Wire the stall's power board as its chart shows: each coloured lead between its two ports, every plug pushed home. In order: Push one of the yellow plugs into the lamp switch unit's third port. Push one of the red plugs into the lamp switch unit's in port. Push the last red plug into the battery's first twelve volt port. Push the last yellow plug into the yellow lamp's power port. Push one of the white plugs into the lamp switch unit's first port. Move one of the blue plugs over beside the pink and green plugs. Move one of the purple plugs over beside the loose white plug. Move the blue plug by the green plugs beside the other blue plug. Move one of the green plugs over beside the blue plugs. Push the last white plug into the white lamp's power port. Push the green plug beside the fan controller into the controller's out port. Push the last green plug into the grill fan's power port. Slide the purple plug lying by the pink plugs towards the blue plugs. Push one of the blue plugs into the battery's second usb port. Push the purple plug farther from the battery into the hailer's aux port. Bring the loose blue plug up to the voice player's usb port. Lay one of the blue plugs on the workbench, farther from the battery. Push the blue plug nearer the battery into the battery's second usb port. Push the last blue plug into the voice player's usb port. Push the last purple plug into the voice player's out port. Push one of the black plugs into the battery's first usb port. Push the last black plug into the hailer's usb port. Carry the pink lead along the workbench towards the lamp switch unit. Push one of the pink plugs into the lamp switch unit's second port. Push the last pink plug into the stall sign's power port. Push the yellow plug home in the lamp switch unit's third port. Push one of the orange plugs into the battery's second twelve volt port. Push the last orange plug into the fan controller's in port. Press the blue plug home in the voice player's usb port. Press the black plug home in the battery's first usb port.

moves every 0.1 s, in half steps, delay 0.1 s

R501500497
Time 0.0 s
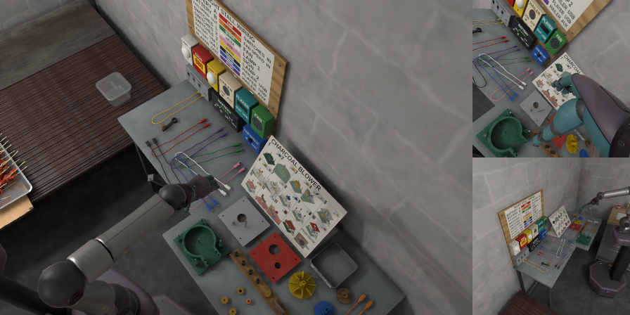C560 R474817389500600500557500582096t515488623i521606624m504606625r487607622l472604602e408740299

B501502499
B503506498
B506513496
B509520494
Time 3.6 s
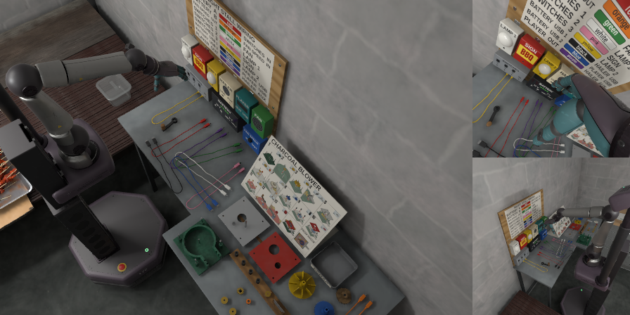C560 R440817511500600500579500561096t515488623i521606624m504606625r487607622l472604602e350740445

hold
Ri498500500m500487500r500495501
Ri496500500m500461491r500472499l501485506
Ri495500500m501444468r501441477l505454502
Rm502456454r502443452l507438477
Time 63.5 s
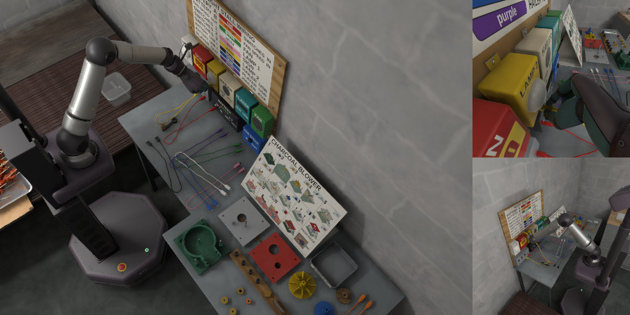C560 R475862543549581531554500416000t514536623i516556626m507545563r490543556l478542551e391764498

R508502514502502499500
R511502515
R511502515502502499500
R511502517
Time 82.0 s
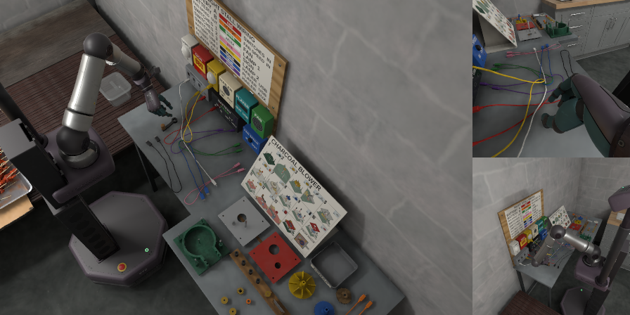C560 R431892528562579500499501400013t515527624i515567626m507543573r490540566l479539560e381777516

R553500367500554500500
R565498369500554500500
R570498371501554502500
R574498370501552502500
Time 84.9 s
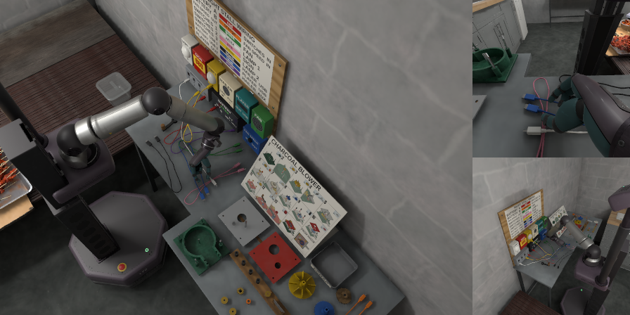C560 R472905449522579443407500464013t515527624i515567626m506544574r490540566l479539560e435797471

R517528463
R511528474
R505520485
hold
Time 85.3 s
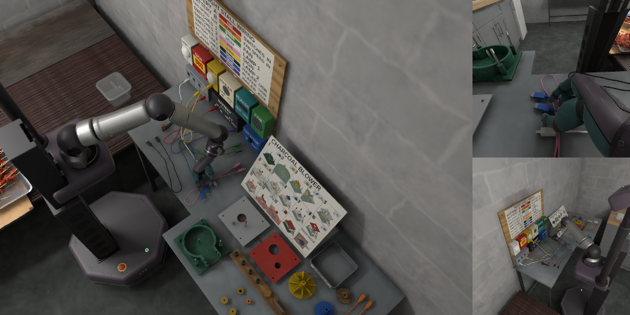C560 R475909442521579442406500466013t515527624i515567626m506544574r490540566l479539560e437802468

hold
R499500498
hold
hold
Rt500504500i500494500
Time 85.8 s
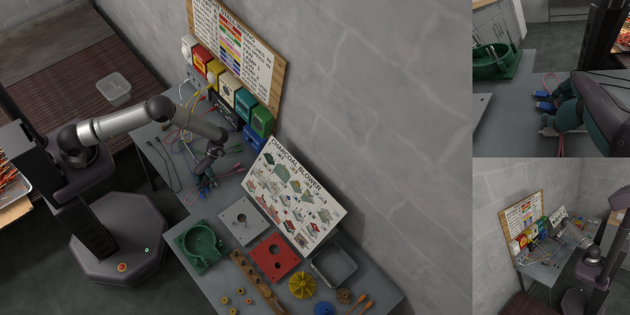C560 R475910441521579442406500466013t515527624i515567626m506544574r490540566l479539560e438803468

hold
Rt500504500i501493499
Rt500504500i501493499
Ri501495500
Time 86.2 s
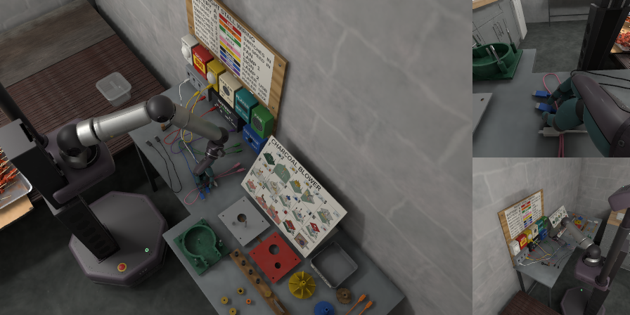C560 R475910441521579442406500466007t515531624i515561626m506544575r490540566l479539560e438803468

Rt500501500i500499500
Rt501507498i501493497m500500498r500500499l500500499
Rt501515495i502486494m500500497r500500497l501500497
Rt502520493i503482492
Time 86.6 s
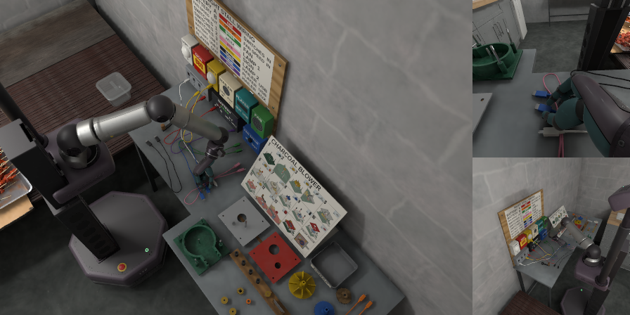C560 R475910441521579442406500466004t515532624i516558625m506544574r490540565l479539559e438803468

Rt501513496i502489496m500500497r500500497l501501497
Rt500509497m500500497r500500497
Rt500510496i502490496m500500497l500500498
Rt500511496i502489495m500500497r500500497l500500498
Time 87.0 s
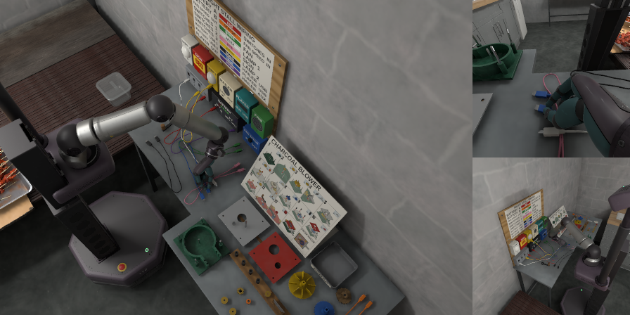C560 R475910442521579442406500466000t517538623i517553623m506544570r491540561l479540556e437803468

Rt500512495i502488494m501500497l500500498
hold
Rt500514494i501486493m500500497r499501498l500501498
R497488497
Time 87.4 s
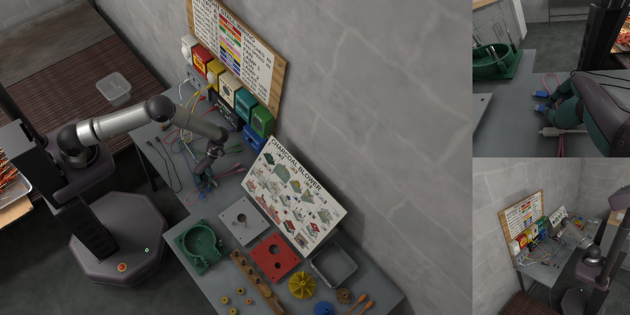C560 R475910442521579442406500466000t517538623i518553623m507544567r491540559l479540553e437803468

R495466498502498499500
R497448503500490500500t500512495i502489495m500501498r500501499l500501499
R502442514500478500500t500505498i501495498m500501498
R507448527500466500500t500503499i500497499r500501499l500501499
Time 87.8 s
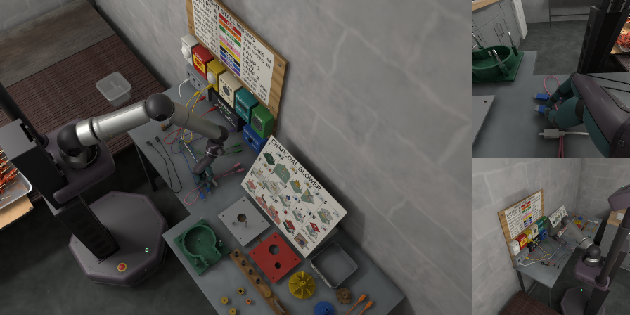C560 R475906441522579443406501465000t515538623i517553623m506545564r490541557l478541552e436799467

R511454537500458500500r500502499
R514458540500456500500t501503499
R513458542500454500500
R514458544500454500500
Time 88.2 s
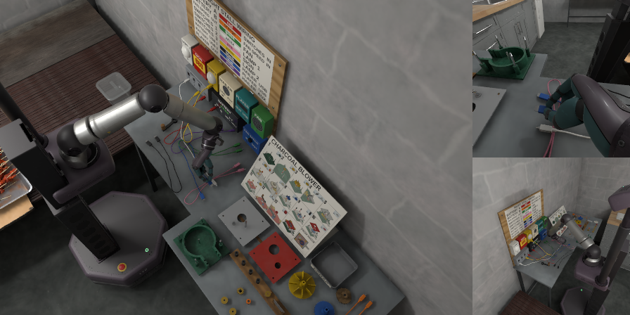C560 R477899446533579448415500447000t515538623i517553623m506545563r490543556l478542551e432791471

R512458549500454500500
R511456554500454500500
R511456558500454500500
R509454559500454500500e460456528
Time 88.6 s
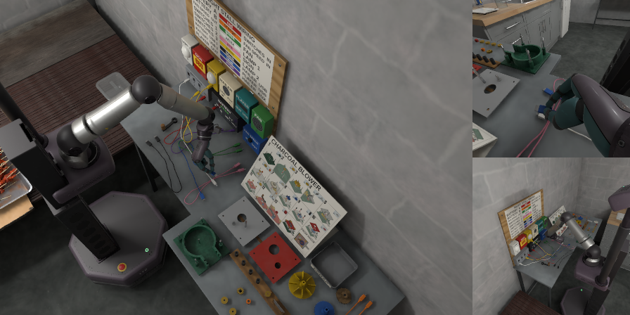C560 R480892454545579458431500428000t515538623i517553623m506545563r490543556l478542551e427784474

R510452561499456498500
R508452562499456498500
R508452562499456498500
R509454563500454500500
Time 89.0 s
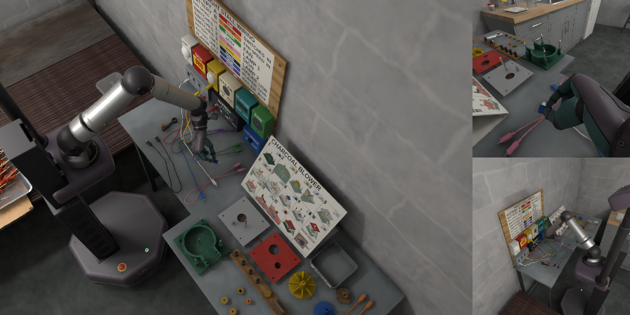C560 R482885464554579470451500413000t515538623i517553623m506545563r490543556l478542551e421776478

R511452563500454500500
R511456563500454500500
R513462562500454500500
R517482562500454500500
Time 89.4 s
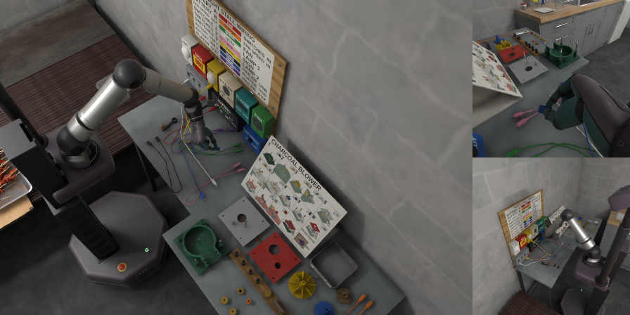C560 R484878475559579484474500404000t515538623i517553623m506545563r490543556l478542551e415770479

R522510564500454500500
R530544561500458500500
R535576557500462500500
R537598543500470500500t501505498i501495498
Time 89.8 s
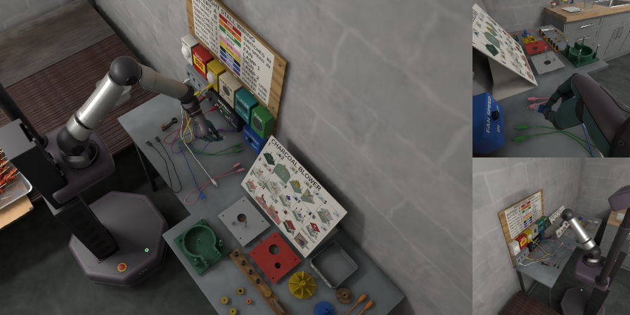C560 R488878486561579499498500400000t515538623i517553623m506545563r490543556l478542551e413769481

R540612524502478499500t501508497i501493497
R539612495502492499500t501510496i502491496
R537604459501508497500t501512496i502489495
R528586432499522498500t502514495i503487494
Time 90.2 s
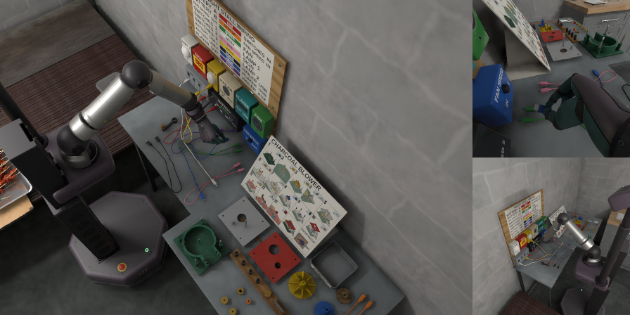C560 R494894492561579507512500401000t515538622i517553623m506545563r490543556l478542551e420781486

R516570420500526500500t502515494i502486493
R508554430500524500500t501508497i501492496
R500544454t501502499i500497499
R499532477t501503499
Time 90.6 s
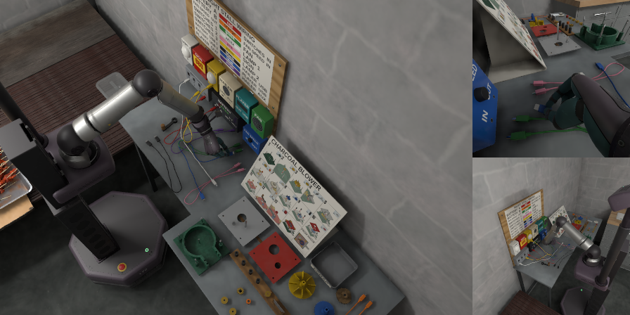C560 R498907481562579500500500400000t515538623i517553623m506545563r490543556l478542551e427792486

hold
R498508496i500497499
Rt499505499i500495498
Rt500507498i501493497
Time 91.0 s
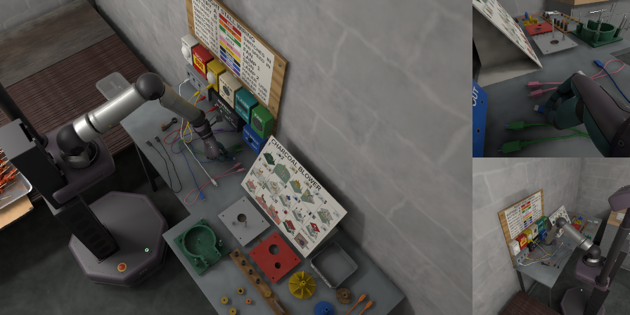C560 R498910478562578498497500400000t517538622i517553624m506545563r490543556l478542551e428795485

R499508498t500510497i501490496
Rt500512496i502488495
R507502501t501515494i503485493
R519492505
R537484511500498500500
R552482515500496500500t500515494i496486493
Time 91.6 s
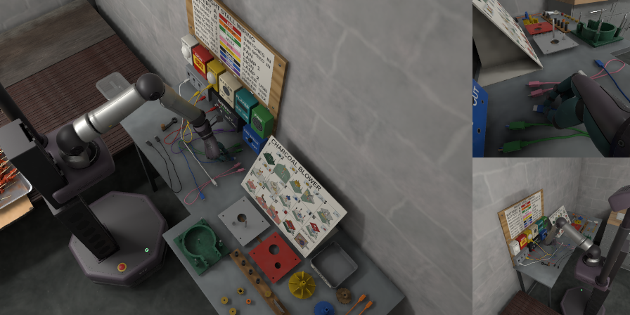C560 R499910478562579498497500400000t517540622i524551623m506545563r490543556l478542551e428795485

R557486517500494500500i496490495
R559498517t500495504i492507504m500498512r500497510l501497509
R551508513t501495504i492507504
R536516509t502498503i494502502
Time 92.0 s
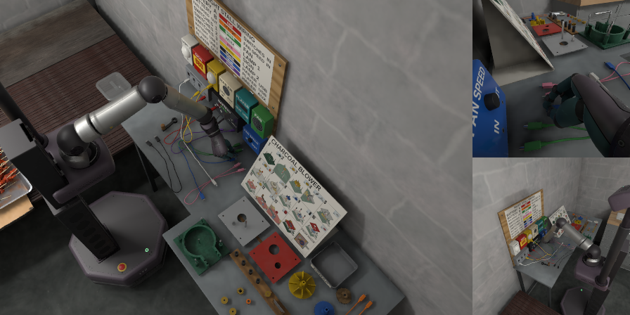C560 R507908481562579499499500400000t513544621i522550624m506544566r490542558l479540553e430797484

R521516504i499497499
Rt502510497i502488496m500500498r500500499l500501499
Rt503519493i504481492m500500497r500500497l500500497
Rt502515494i503485494m500500497l501500497
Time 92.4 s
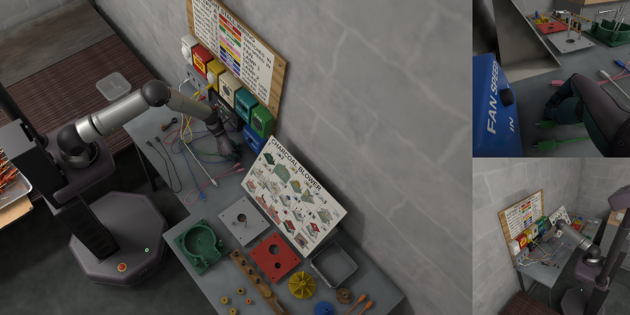C560 R512911482562579500499500400000t515541624i517552625m506543574r490540565l479539559e432802484

Rt501505498i501495498m500500497r500500497l501501497
R497490497t501503499i500497499m500500497r500500497l501501497
R494468496t500502499i498498499m500500497l500500498
R491438493i500497499m500500497r500501498l500501499
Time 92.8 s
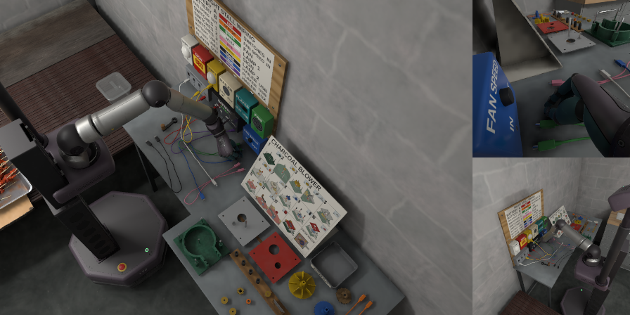C560 R512911482562579500500500400000t515541624i518552625m506543570r490540561l479540555e432802484

R486408488m500501499
R484396487r500501500
R485404489l500500501
R488428492
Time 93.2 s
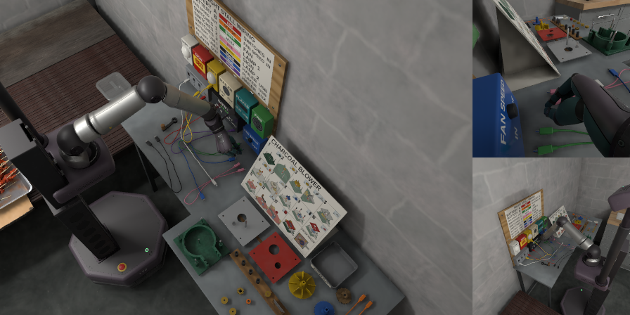C560 R511899481562579500500500400000t515540624i517552626m506544568r490541560l479541554e429792481

R493456494
hold
hold
hold
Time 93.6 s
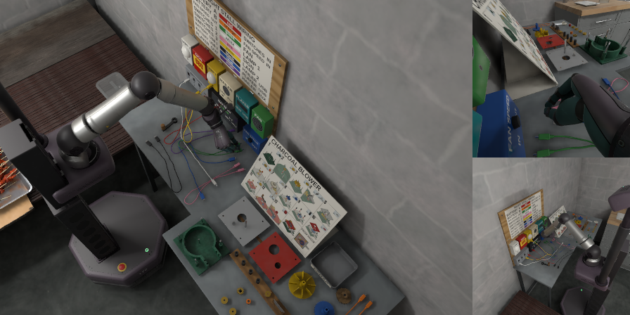C560 R509890480562579500500500400000t515540624i517552626m506544568r490541560l479541555e426785479

R497498499
hold
Rt500502499i500499500
Rt500493501i499511502m500500501r500500501
Rt500474503i498530503m500499503r500500502
Rt500461502i498543500m500499505r500499503l500500501
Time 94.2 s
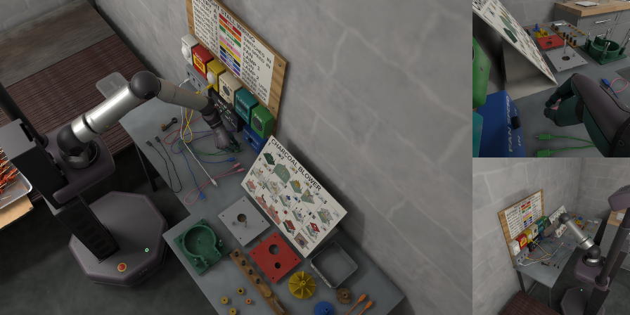C560 R509890480562579500500500400000t514536625i517559627m506544568r490541561l479541555e426785479

Rt501459498i500539496m500500505r500498503l500500502
Rt501473496i500522495m500500502r500499503
Rt500484496i500511496m500500502l500500502
Rt500493498i500505498m500500501r500500502
